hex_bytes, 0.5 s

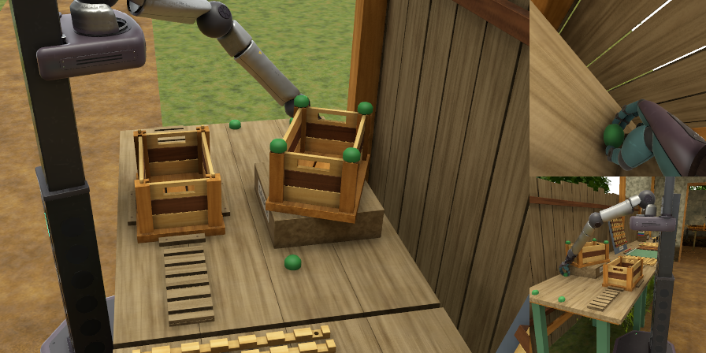R 224 960 1672, 6 95 -30, 99 0 17, 35, tips 15 22 124, 24 72 125, 6 72 125, -10 40 64, -21 39 58. Base. Camera 977, 0 51 86, 100 -1 0

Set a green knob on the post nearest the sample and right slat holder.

7C48106BC8207FC856CD58008008008008008008008008008017FF7D07FD8017DB800800800
